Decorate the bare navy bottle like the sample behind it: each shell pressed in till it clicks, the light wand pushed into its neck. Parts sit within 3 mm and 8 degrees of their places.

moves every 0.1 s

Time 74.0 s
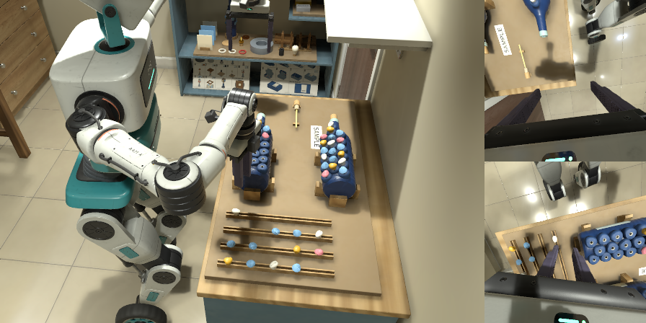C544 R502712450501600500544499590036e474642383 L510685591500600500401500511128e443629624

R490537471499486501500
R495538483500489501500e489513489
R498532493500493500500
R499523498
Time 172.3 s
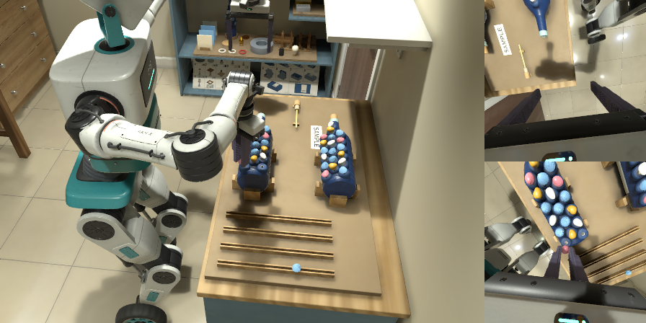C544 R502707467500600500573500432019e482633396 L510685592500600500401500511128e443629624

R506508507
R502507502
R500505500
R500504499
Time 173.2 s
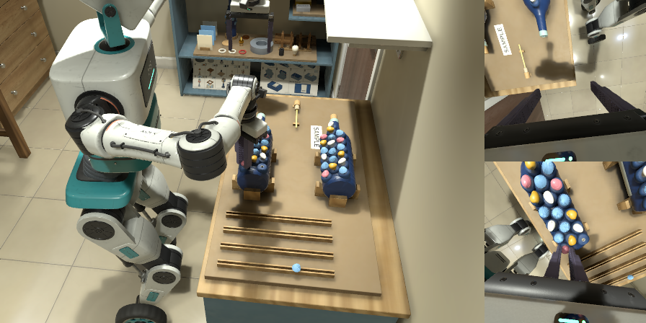C544 R504712470500600500573500432019e484635398 L510685592500600500401500511128e443629624

hold
hold
R500499500
R500494500
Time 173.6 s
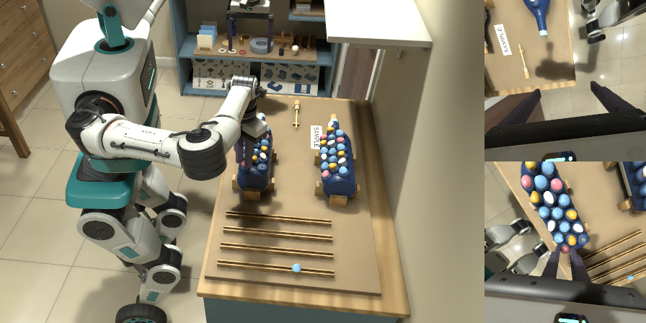C544 R504711470500600500573500432025e484635398 L510685592500600500401500511128e443629624

R501489499
R506491494
R511497490
R508502492
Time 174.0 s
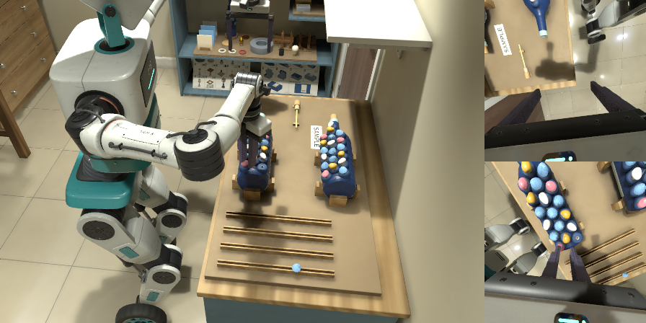C544 R507708467500600500573500432025e483634396 L510685592500600500401500511128e443629624

R502506497
R500508500
R500509500
R500509500
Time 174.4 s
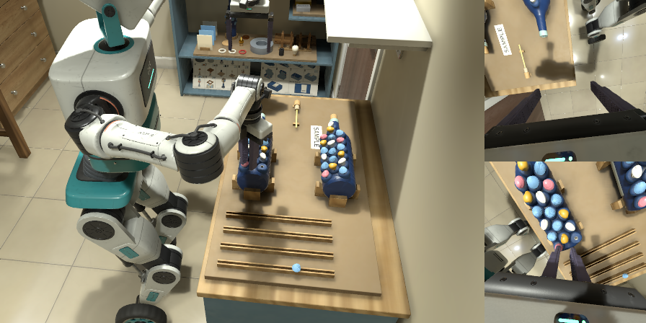C544 R507710467500600501573500432024e483635396 L509685592500600500401500511128e443629624

hold
hold
R499502499
R499495496499499500500
R505489485499494500500
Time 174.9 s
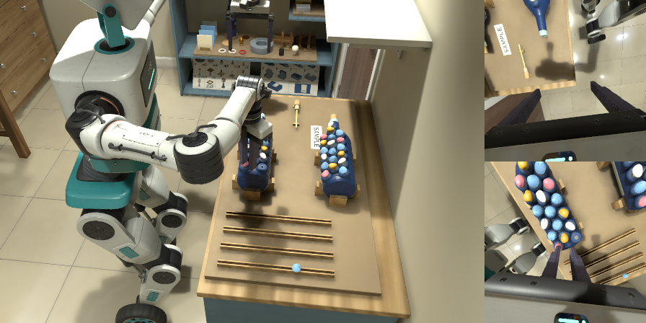C544 R507709466500600500573500432025e482634395 L510685592500600500401500511128e443629624

R511486472500490500511
R517492459500487500500e482499475
R522499450500484500500
R524502447500482500500
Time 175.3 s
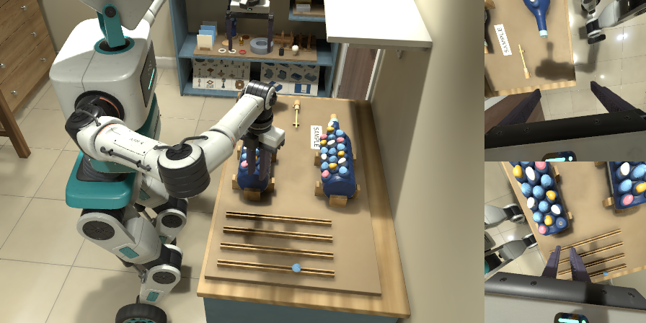C544 R515705449500600500585500448026e475635385 L510685592500600500401500511128e443629624

R523504447499481500500
R523505448499480500500
R523507448499479500500
R523510449500480499500
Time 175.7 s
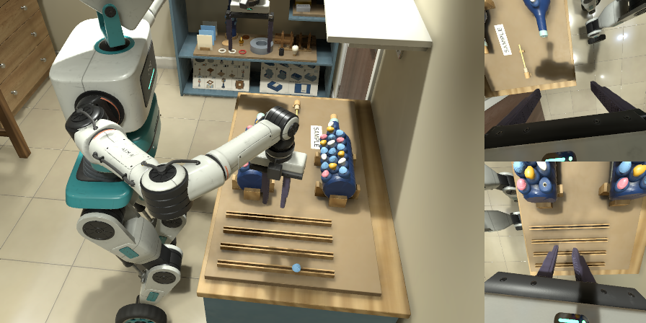C544 R525708426499600500597501476036e468639377 L510685592500600500401500511128e443629624

R523514449500481499500e492506492
R522518451499481499500
R520524454499482500500
R516530464499485500500
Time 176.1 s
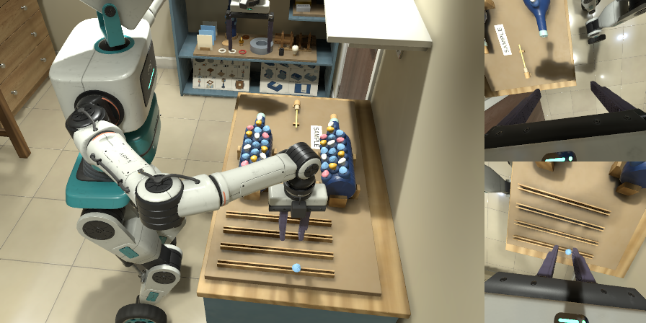C544 R535716404499600501600501504036e466643375 L510685592500600500401500511128e443629624

R512532475499488499500
R507528487499493499500
R503522496
R501514500
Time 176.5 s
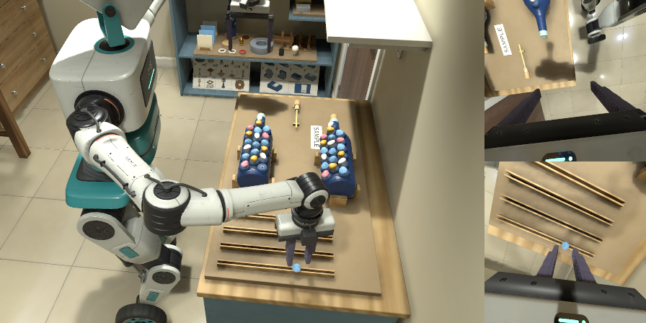C544 R539727397499600500599501515036e468648376 L510685592500600500401500511128e443629624

R500507500
R500503500
hold
hold
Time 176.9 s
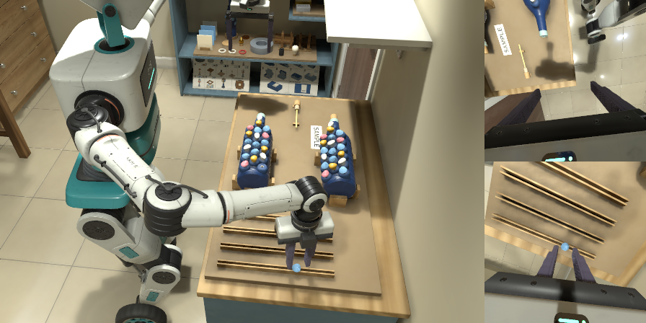C544 R539730397500600500599500515036e468649376 L510685592500600500401500511128e443629624

R500508500
R500516500
R500515500
R500509500
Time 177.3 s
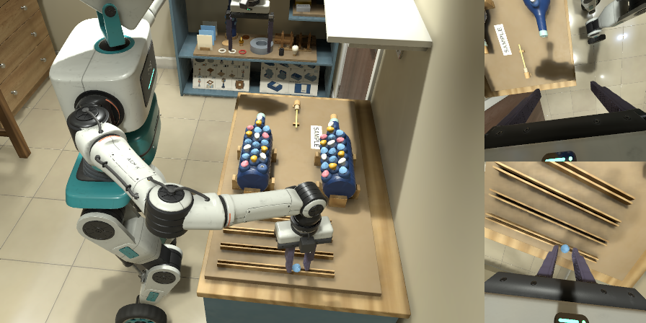C544 R539735397500600500599500515036e469651376 L510685592500600500401500511128e443629624

R499504500
hold
R500500500
R500500500500500500464
hold
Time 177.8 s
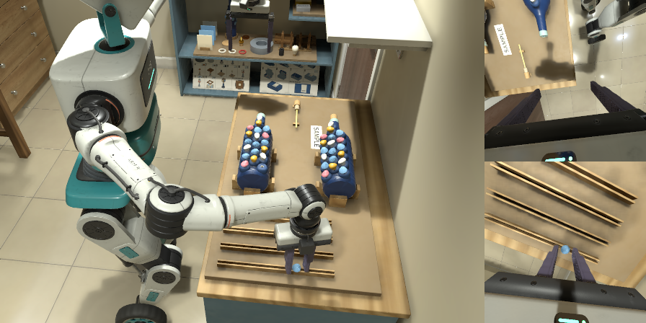C544 R539736397500600500599500515036e469651376 L510685592500600500401500511128e443629624

hold
hold
hold
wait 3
R500492500
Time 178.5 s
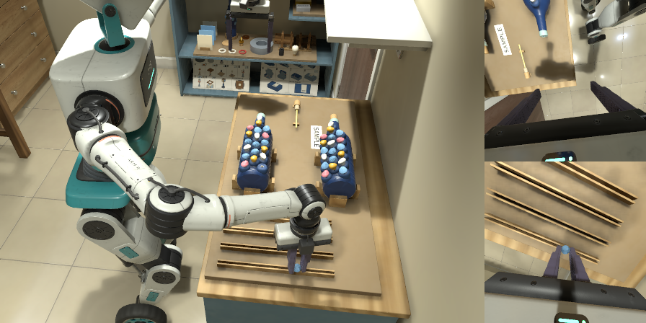C544 R539736397500600500599500515021e469651376 L510685592500600500401500511128e443629624

R500482501500499500500
R499469505500497500500
R497460511500495500500e497483498
R494455525500493500500e498479500
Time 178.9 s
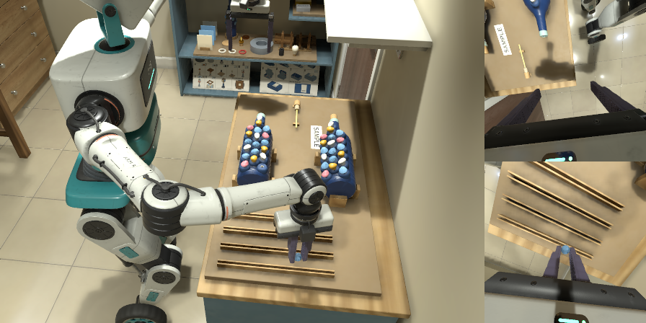C544 R538723399501600500598500519021e467646375 L510685592500600500401500511128e443629624

R490457539500491501500
R487465550500490501500
R485474556501491501500
R484483559501491501500
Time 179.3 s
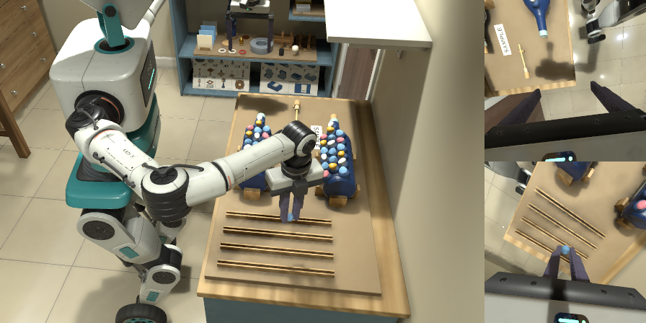C544 R532707420500600500594500533021e470640378 L510685592500600500401500511128e443629624

R484488561500490500500
R484493562500490500500e519490523
R484496562501491500500
R485499557501493501500
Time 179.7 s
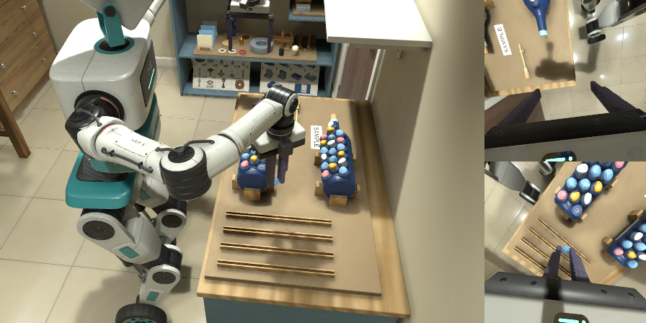C544 R525704447500600499589500546021e478636388 L510685592500600500401500511128e443629624

R487501550501494501500
R491505538501496500500
R494509525
R497509511
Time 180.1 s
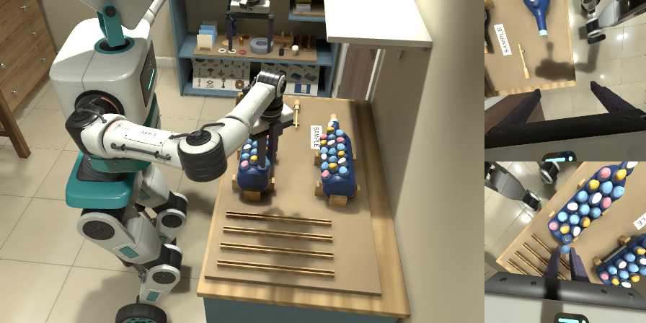C544 R520705464500600500586500552021e485636399 L510685592500600500401500511128e443629624

R499506503
hold
hold
hold
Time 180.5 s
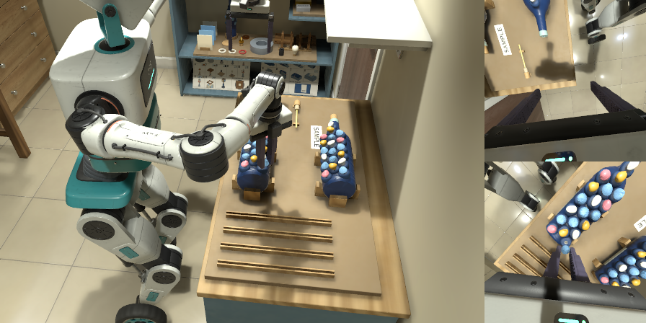C544 R520707465500600500586500552021e485637399 L510685592500600500401500511128e443629624

R497504505
R494507510
R496507507
R499506502
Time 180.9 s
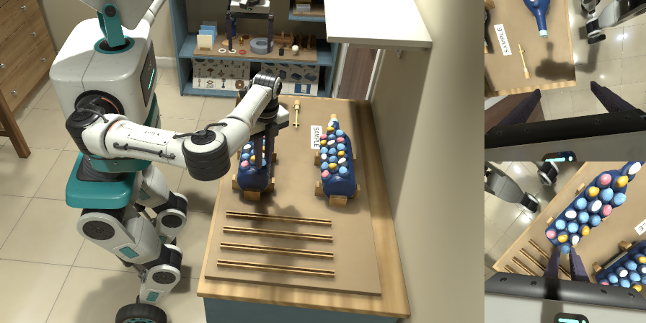C544 R518710468500600500586500552021e486638400 L510685592500600500401500511128e443629624

R500506500
R500505500
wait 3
R500500500500500500510
R500500500500500500506
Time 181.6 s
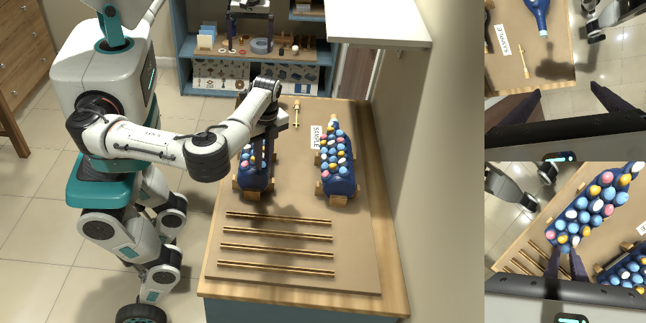C544 R518712468500600500586500552021e486639400 L510685592500600500401500511128e443629624

hold
hold
hold
hold
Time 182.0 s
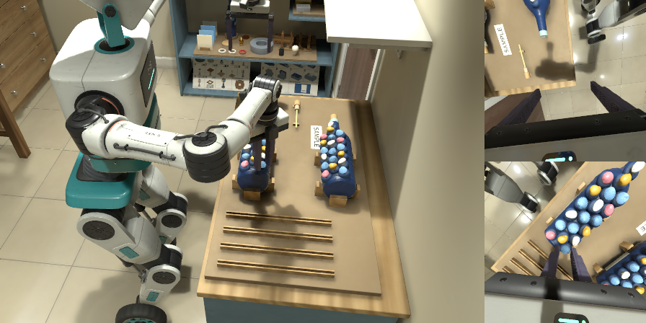C544 R518712468500600500586500552027e486639400 L510685592500600500401500511128e443629624

R500496500
R500490500
R496488498
R489493493e494493491
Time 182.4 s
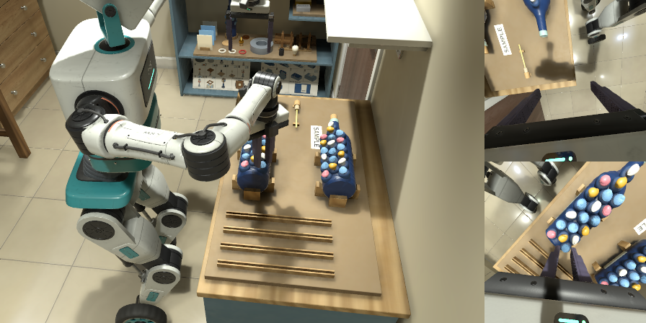C544 R517708468500600500586500552027e485637400 L510685592500600500401500511128e443629624

R487500492
R493505496
R499507500
R500509500
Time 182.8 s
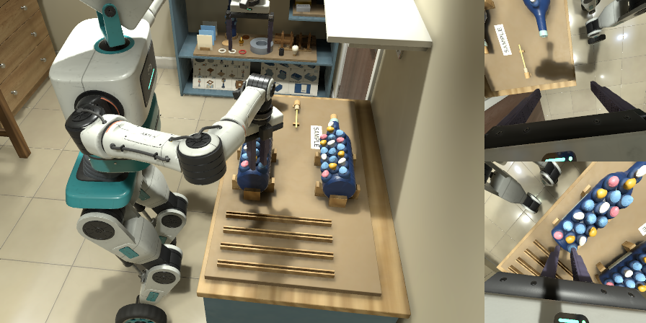C544 R514709466500600500586500552027e484637397 L510685592500600500401500511128e443629624

R500509499
R499508499
hold
hold
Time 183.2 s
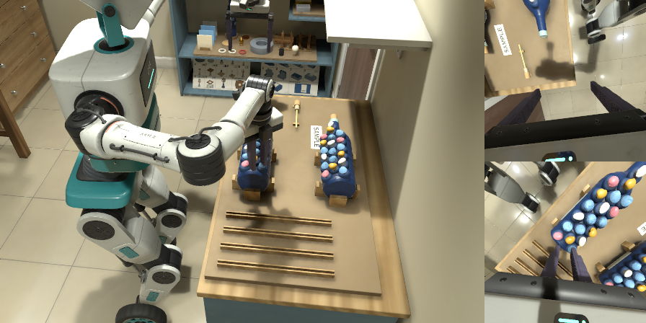C544 R514710466501600501586498552027e484637397 L510685592500600500401500511128e443629624

R499501499 L507504498500500500460
R499492498 L514509497500500500460
R501478498 L523515495500501500460
R501465497500501500509 L531521492
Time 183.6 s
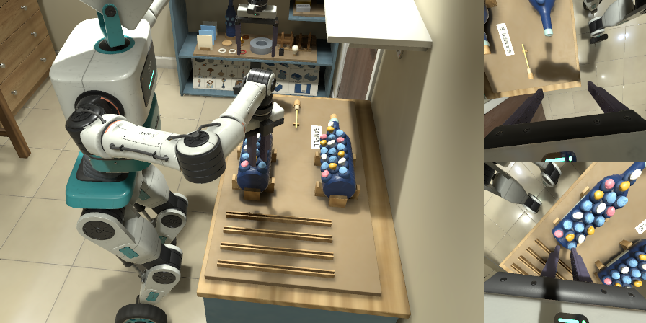C544 R514703465500600500586499551027e483635397 L517690590500600500401500512103e448628622

R498459487500503500500 L539527490500500500460
R495459475500507501500 L544530489500500500460
R491472462500509501500e477488473 L546532488500500499472e538505472
R488487454499510500500 L546534489
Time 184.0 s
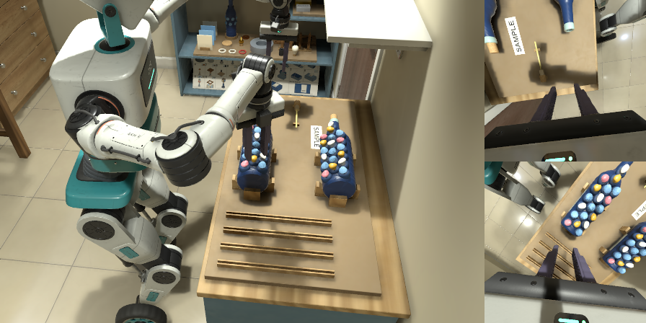C544 R512688452500600500591500542036e476629389 L537704585499600500401499511045e464630611

R489496459499511500500 L545536489
R492499469500511500500 L542539490
R495500479500510501500 L535540492500501499500
R496500487500508501500 L527538494
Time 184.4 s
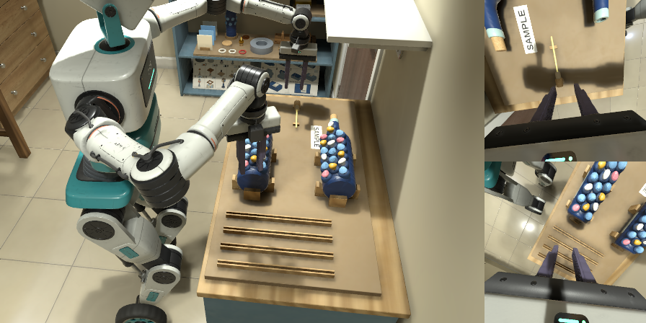C544 R508688440500600501596500527036e467630378 L553721581499600499401499512045e480640596

R498500494 L517532496
R499500498499501500500 L508524498
L504515500
L501508501
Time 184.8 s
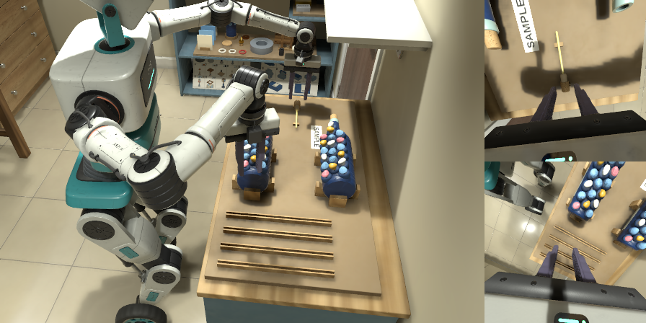C544 R508688439500600500597500524036e466631377 L557731580499600500401499512045e484648590

hold
L500501500
hold
hold
L500507500e500500498
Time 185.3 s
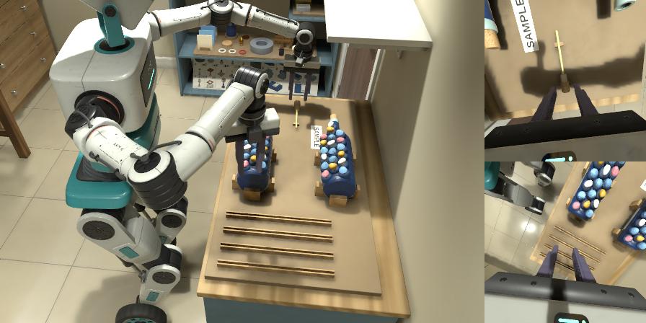C544 R508688438500600500597500525036e466631377 L557731580500600500401500512045e484648590

L500514501
L501517501
L501516500
L501511500
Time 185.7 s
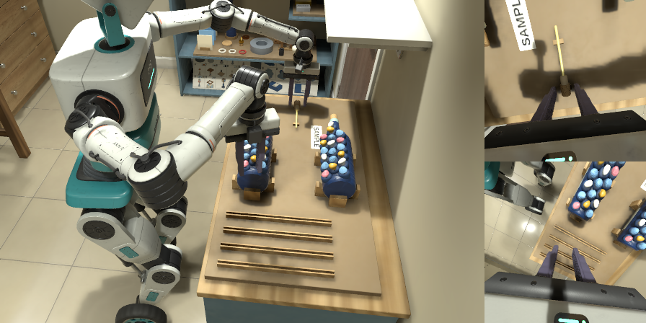C544 R508688439500600500597500525036e466630377 L557738581499600500401499512045e485651588

R500500500 L500507500
L500503500
hold
hold
L500500500500501500460
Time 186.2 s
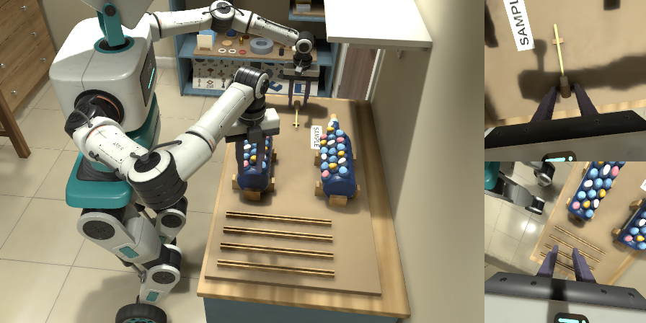C544 R508688439500600500597500525036e466630377 L557740581500600500401500512045e485652588

L500500500500501500460
L500500500500500500460
hold
L500500500500500500467
